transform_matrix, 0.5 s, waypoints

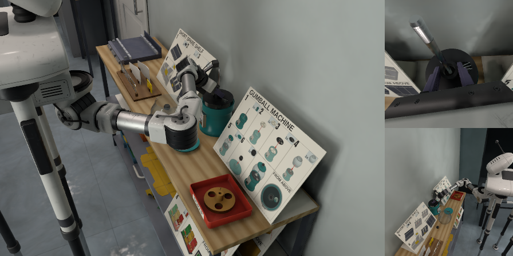R 809 92 180, 69 12 -71, 17 -98 0, 40. Camera 197 -964 909, 34 72 -60, 91 -42 0
matrix: 0.700 0.173 0.693 0.809 0.126 -0.985 0.119 0.092 0.703 0.004 -0.711 0.180; gripper: 0.040

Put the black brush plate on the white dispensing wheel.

matrix: 0.698 0.169 0.696 0.809 0.125 -0.986 0.114 0.092 0.705 0.007 -0.709 0.170; gripper: 0.030
